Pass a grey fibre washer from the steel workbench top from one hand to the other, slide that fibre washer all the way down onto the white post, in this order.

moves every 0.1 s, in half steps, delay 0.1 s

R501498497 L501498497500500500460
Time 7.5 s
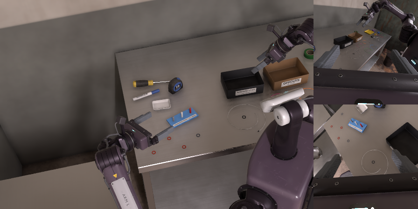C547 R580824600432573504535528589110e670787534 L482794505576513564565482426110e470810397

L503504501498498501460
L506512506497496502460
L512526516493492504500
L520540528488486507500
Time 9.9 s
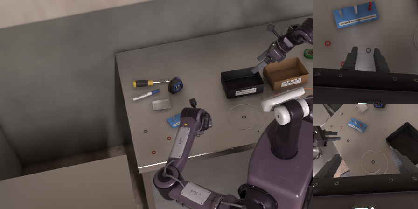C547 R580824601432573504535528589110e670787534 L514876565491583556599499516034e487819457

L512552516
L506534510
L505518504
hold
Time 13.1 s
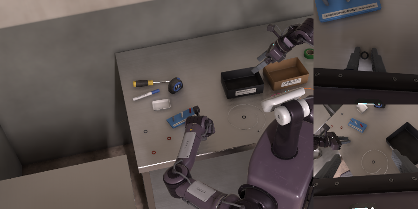C547 R580824600432573504535528589110e670787534 L516893570490583555598500518019e494825462

L498502497500500500496
hold
L499502498500500500496
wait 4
R495498496497500502460 L501490497503500501500
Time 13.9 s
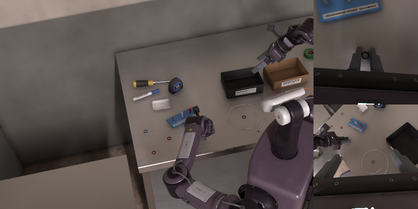C547 R580824600432573504535528589110e670787534 L516893570490583555598500518017e494825462

R487498494492502503460 L501476497506500498500
R476498492483504503460 L499450498510502494500
R466498488477504505500 L498428497517504489500
R458500486471506506460 L498412497525506487500
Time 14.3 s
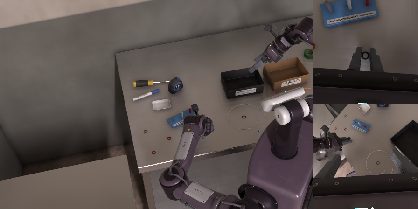C547 R576824600430572499536537586100e669788537 L515886570493580560599496517017e491824460

R451500486467506507460 L496404498529506486500
R448498485465506508460 L497404499533506484500
R448500485465508508460 L497410499532506482500
R450500484466508510471 L496420498532506482500
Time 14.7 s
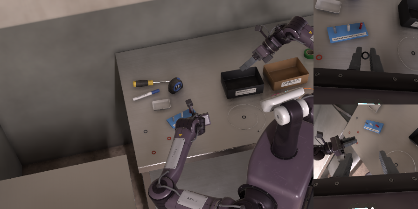C547 R565825597426566484538559571050e664791546 L514866570504565576598482510017e482823449

R450500484466508510500 L496430498533508484500
R448500485463506509500 L497438499534508483500
R448500485465506508500 L497444499533506481500
R448500485466508510500 L494448499532506482500
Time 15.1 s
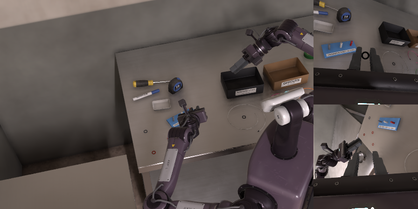C547 R553825594421555471537579550028e660796554 L514851570515543589595469499017e478826438

R451500486466508510500 L496452498532508482500
R453500485465508508500 L496456498533506484500
R450500484465508508500 L494458499533506484500
R447500484466508510500 L494460499532506482500
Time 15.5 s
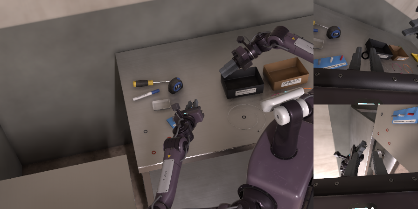C547 R542826592417541463534591525028e657800558 L512840571524519595590459486017e478833431

R447500484466506510500 L494460499532506482500
R450500484465506508500 L494460499533506484500
R450500484465508508500 L496462498533506484500
R448500481464508511500 L496462498532506482500
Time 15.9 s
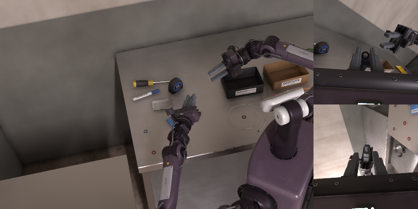C547 R530826589413525458529596498028e653803562 L511832571529492595583453471017e481840429

R446498475466508510500 L496462498532506482500
R446498468471508506500 L495468496529506486500
R449496461480506506500 L495474496526504488500
R465494463490502504500 L496478498518502491500
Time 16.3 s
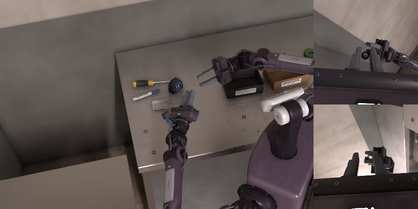C547 R518826583409510459523594473028e649805565 L510825571531468589576452456017e486846431

R481494474 L501486497510502494500
R492496484
hold
L501498497
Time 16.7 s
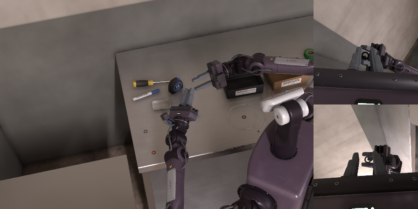C547 R514826579409508459522593471028e647805567 L509822571531461587574453452017e489849432

hold
hold
hold
R502498496
R503496493
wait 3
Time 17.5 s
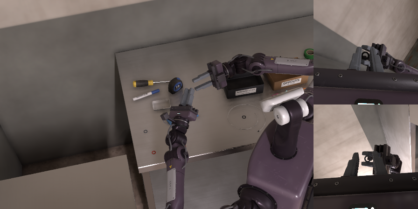C547 R514825578409508459522593471028e647805567 L509822571531461587574452452017e489848433

R495500492
R489500483
R485500476
R484498475498500501500
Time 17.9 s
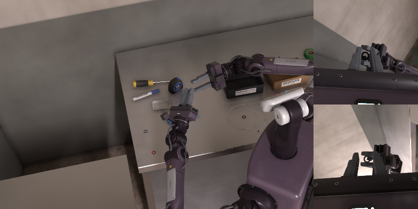C547 R512826576409508459522593471028e646805567 L509823571531461587574452452017e489848432

R486498478
R492498484
hold
hold
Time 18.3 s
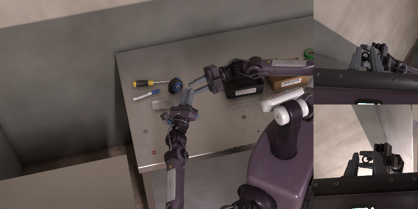C547 R510826573409508459521593470028e645805568 L509823571531461587574452452017e489848432

R501498497
hold
R501498497502500499496
hold
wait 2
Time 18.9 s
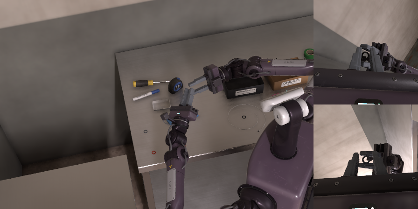C547 R510826573409508459522593471028e645805568 L509823571531461587574452452017e489848433

R501498497500500500496
hold
R501498497500500500496
hold
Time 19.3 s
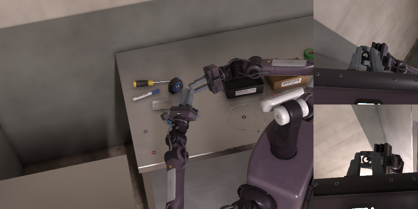C547 R510826573409508459522593471020e645805568 L509823571531461587574452452017e489848433

R502498496500500500496
hold
R501498497500500500496
hold
hold
L501498497500500500511
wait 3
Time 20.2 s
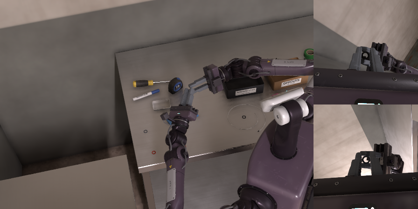C547 R510826573409508459522593470017e645805568 L509823571531461587574452452017e489848433

hold
hold
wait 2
R508500505 L496496490
R513502513e501506497 L490496480
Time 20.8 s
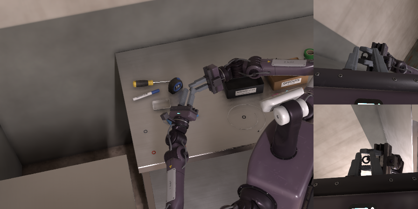C547 R510826573409508459522593470017e645805568 L509822571531461587574452452028e489848433

R513510520510498496500e497504502 L482494464
R508518524520496490500e488500507 L475492449
R498526520526496486500 L473490432
R492532514530496484500 L476490421
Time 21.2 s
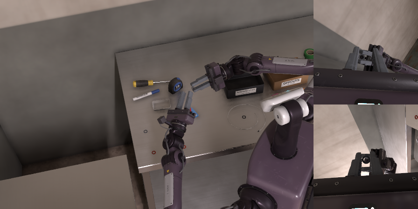C547 R512828578410514459525594477017e645805568 L506822564530461587574452453028e486848426

R491532513532496482500 L481490425
R490532511533496481500 L487492438
R490534514533496481500 L491494456
R490534514532496482500 L495496473
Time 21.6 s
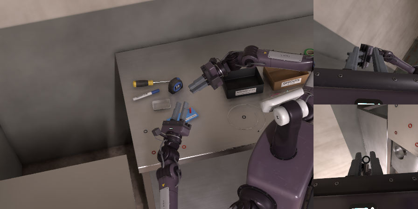C547 R510836581415535461537593501017e640804572 L501820549530461587574452453028e484847410

R490532514532496482500
R490532511533496481500
R489532512533496481500
R489532512532496482500
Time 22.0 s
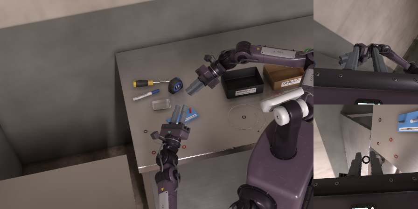C547 R507844585422554470549584524017e633802575 L500820546531461587574452453028e483847407

R490530511532496482500
R490532511532496482500
R489532512532496482500
R489532512533496481500
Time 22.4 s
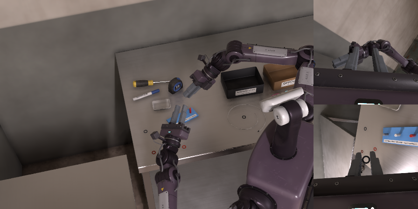C547 R505851588431570482558568545017e626800578 L500820546531461587574452452028e483847407

R489532512533496481500e455480512
R489532509532496482500
R490530511532496482500
R490534511532496482500
